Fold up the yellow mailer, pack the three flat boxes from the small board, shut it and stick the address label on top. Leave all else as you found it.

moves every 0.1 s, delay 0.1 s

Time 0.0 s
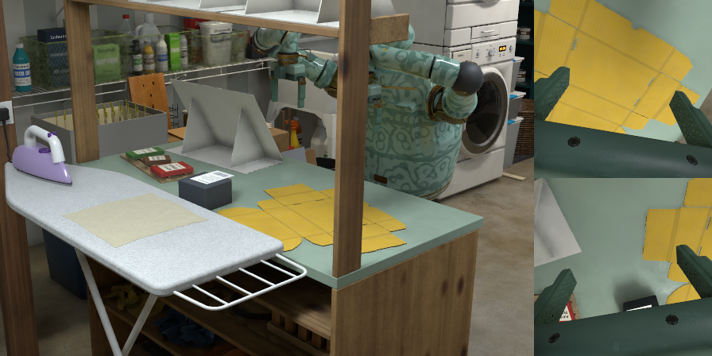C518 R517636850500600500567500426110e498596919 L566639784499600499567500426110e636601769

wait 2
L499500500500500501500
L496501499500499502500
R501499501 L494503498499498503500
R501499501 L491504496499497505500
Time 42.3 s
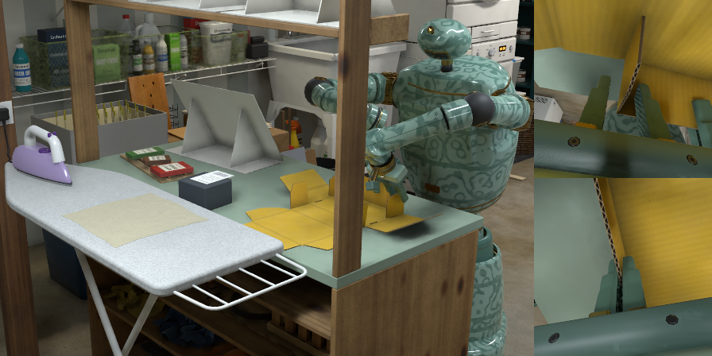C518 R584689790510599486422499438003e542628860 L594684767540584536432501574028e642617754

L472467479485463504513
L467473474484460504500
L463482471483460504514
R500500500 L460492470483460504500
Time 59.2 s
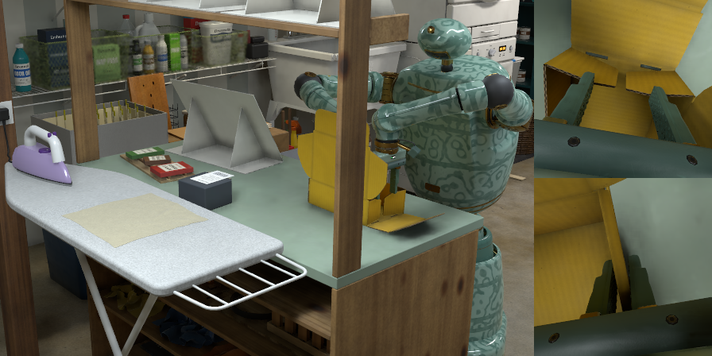C518 R543692801459589479436488576014e533628876 L583681761501600501423501436061e652606751

R498502502498501499500
R498503502498501499500
R497503502498502499500
R498502501497502499500
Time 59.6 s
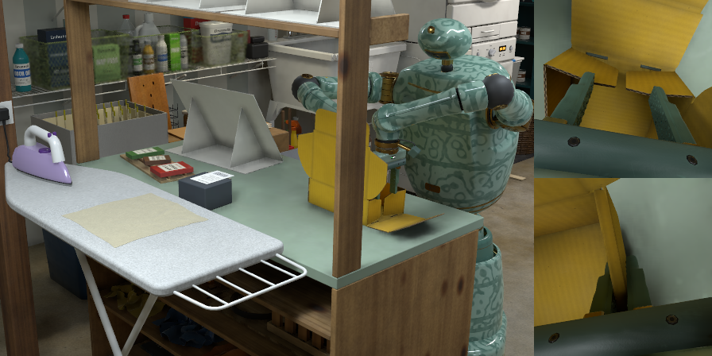C518 R543692800464589473435497576009e531630880 L583681761501600501423501436061e652606751

R499502501497501498497
R498504500499500500500
R498507501502500502500e502498495
R498509502504500504500
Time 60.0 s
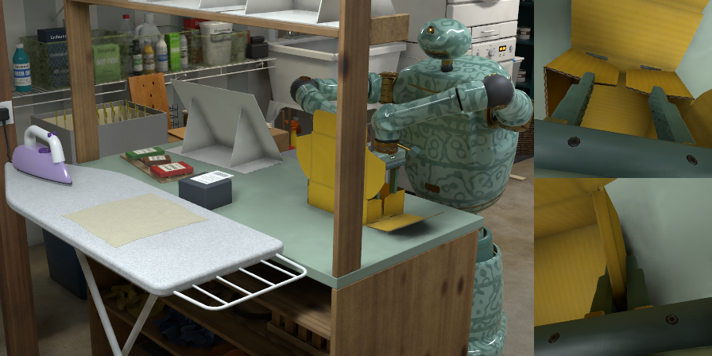C518 R543693801466589471436500577009e531632882 L583682761500600501423501436060e651606751

R497510502505501505507 L500505499500500499500
R498511502
R498512502504501502510
R498514502505501504500
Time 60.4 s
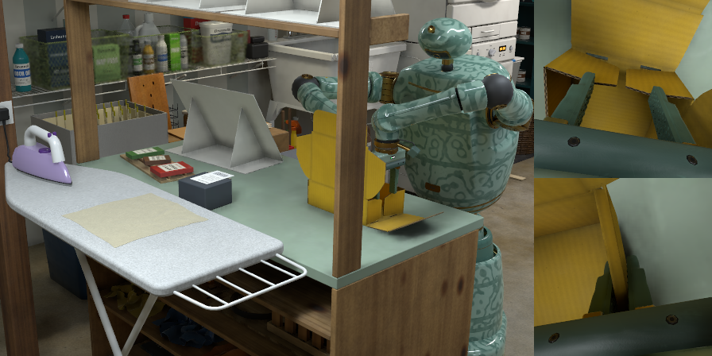C518 R542694801463589473436496576011e532630880 L583682761501600501423501436060e651606752

R497512501505501506500
R497512501
R497513501
hold
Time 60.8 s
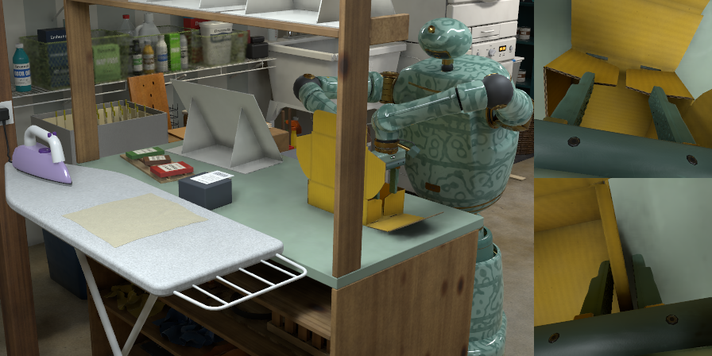C518 R542695801461590478435490575022e533630877 L583681761501600501423501436061e651606752

R497512501
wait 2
R498505499500502504507
R499499498500502504509
R499495497500501505500
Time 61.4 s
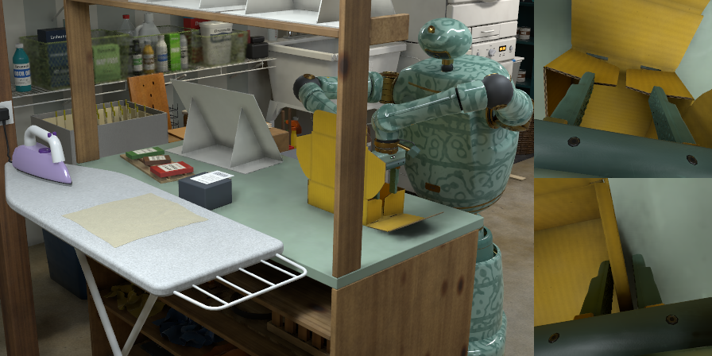C518 R543695802462590479435490575027e533629877 L583681761501600501423501436061e651606752

R500492497500501505481
R500494498501501504500
R500498499501501502480
R499501500
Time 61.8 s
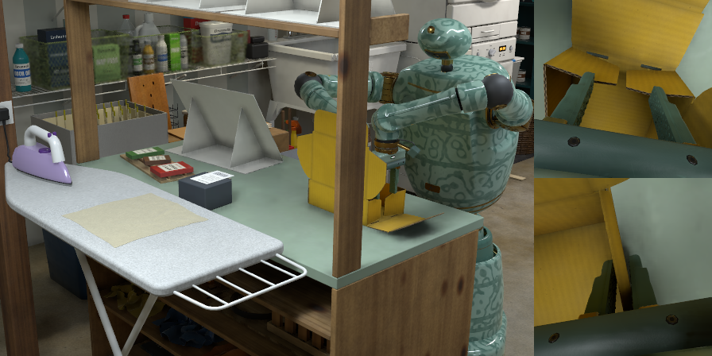C518 R543692801458589481436486576016e534627875 L583681761501600501423501436061e651606752

R498502502500500501500
R498502502499501500500
R498503502498501499500
R498503502498501499500
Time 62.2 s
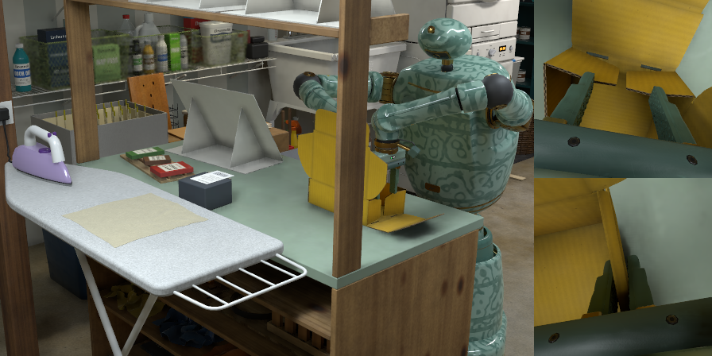C518 R543692800461589476435492576011e533628877 L583681761501600501423502436061e651606752

R498503502498501499500
R498502501498501498500
R498502501497501498497
R499505502499501500500 L501505499
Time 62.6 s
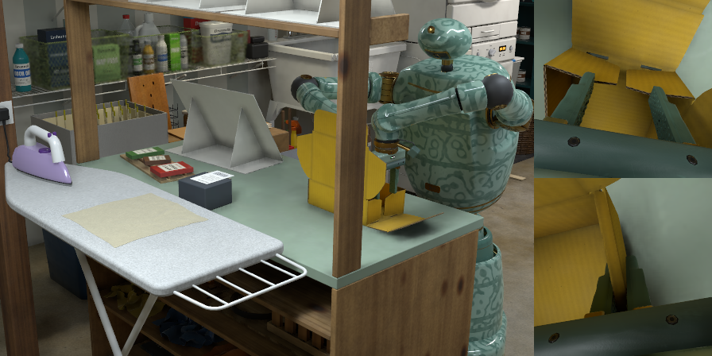C518 R543693800465589471436500576009e531631881 L583681761501600501423502436060e651606752

R499508502502500502500
R498510502504500503500
R498511503506500504507
R498512503
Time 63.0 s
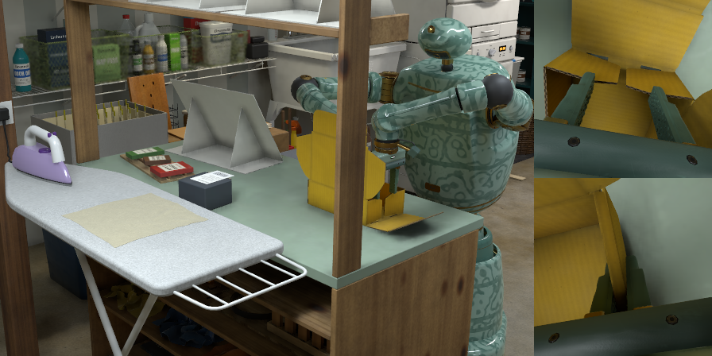C518 R543693801465589471436499576009e531631881 L583681761501600501423501436060e651606752

R498512502504501502510
R498514503505501503500
R497512502505501505500
R497513501504501505500
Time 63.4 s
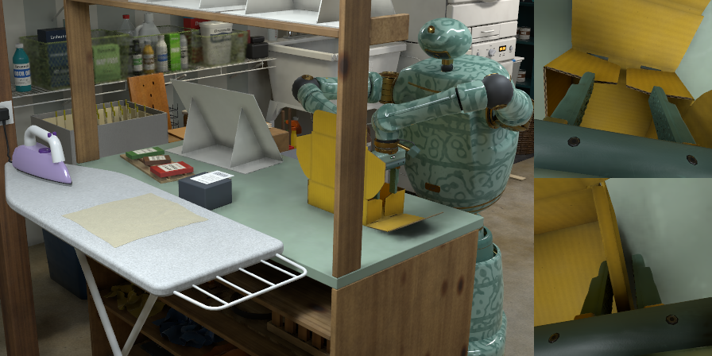C518 R542695801462589476435493576022e532630879 L583681761501600501423501436060e651606752

hold
hold
hold
R496509502501503505504
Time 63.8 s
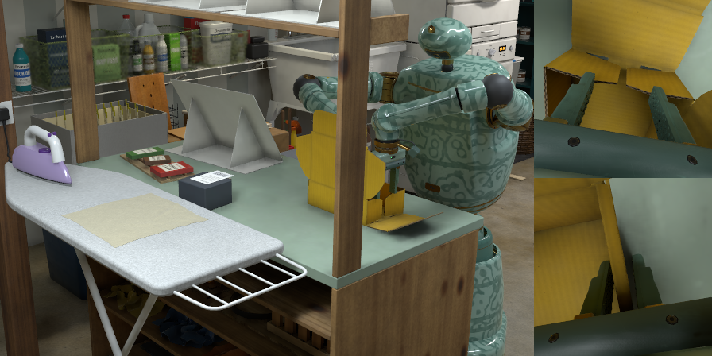C518 R542695801462590478435490575022e533630877 L583681761501600501423501436060e651606752

R495505502501504507524
R497503498
R501502494499502505512
R504503491
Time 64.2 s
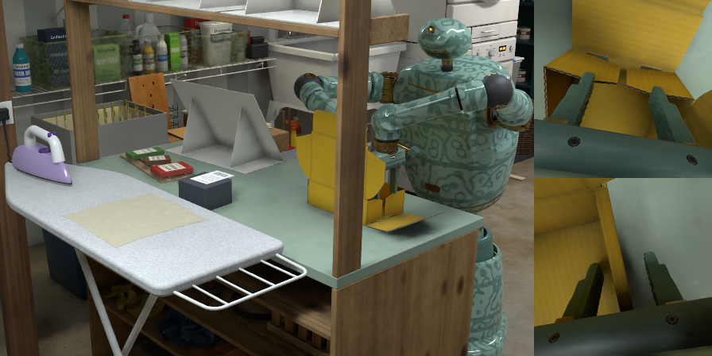C518 R542694801458589481437487576057e533629875 L583681761501600501423502436060e651606752

R505504491
hold
hold
hold
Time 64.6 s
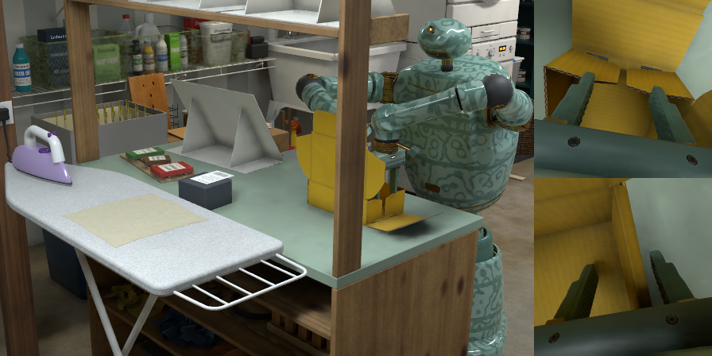C518 R544695799456588481438485577058e535628872 L583681761501600501423502436060e651606752

R501495499499500499500
R502488499498499498500
R501490500498499499500
hold
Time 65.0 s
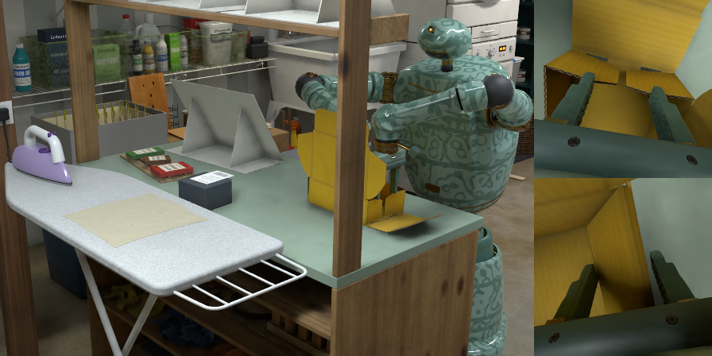C518 R544692799458589480436488576058e535627873 L583681761501600501423502436060e651606752

R499499500
hold
hold
R500502500500500500490
R499504500500501501476
